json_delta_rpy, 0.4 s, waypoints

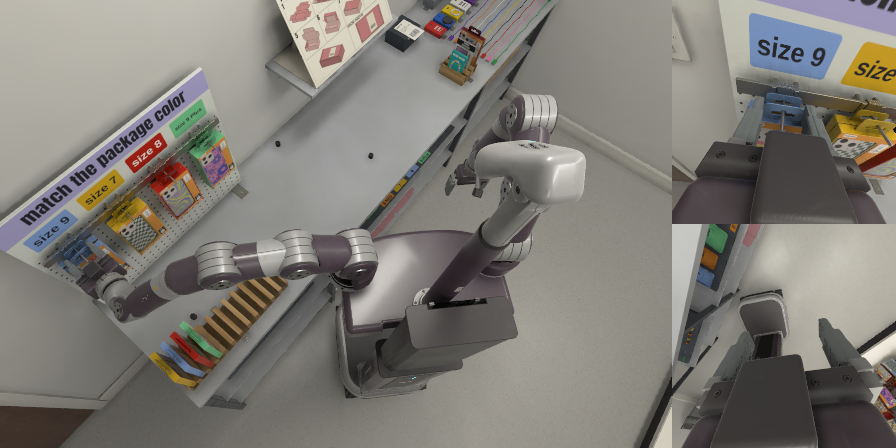R 344 -227 216, 0 0 -100, 0 -100 0, 94. L 151 872 402, 70 69 -17, 70 -71 1, 55. Base. Camera -292 293 1435, 41 -7 -91, -11 -99 2

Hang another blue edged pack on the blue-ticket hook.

{"right": {"position": {"x": 0.1, "y": -0.1, "z": -0.1}}, "left": {"position": {"x": 3.7, "y": 3.8, "z": -1.9}, "rotation": {"roll": 0.1, "pitch": -0.1, "yaw": 0.2}, "grip": 0.56}, "base": {"forward": -0.1, "left": 0.0, "turn_left": 0.0}}
